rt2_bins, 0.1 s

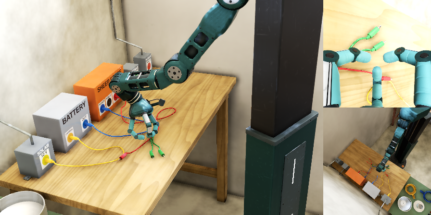R 360 171 58, -54 20 -82, -8 96 29, 26, tips 0 -21 137, 19 11 136, -18 11 137. Base. Camera -778 1031 983, 67 -56 -49, -66 -75 -6

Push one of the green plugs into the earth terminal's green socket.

0 124 130 119 127 124 125 218 128 130 127 126 127 127 130 127 127 128 128 128
